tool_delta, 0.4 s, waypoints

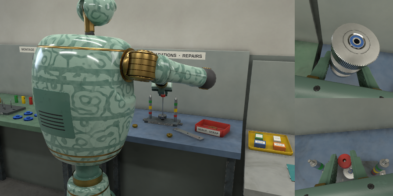R 94 345 1468, 12 64 76, 99 0 -16, 26. L -233 317 1654, 34 64 69, 90 0 -44, 49. Base. Camera 1372, 0 25 97, 100 -1 0

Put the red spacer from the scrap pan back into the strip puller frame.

R460501533500500500492 L501500498500500500491 B500500500
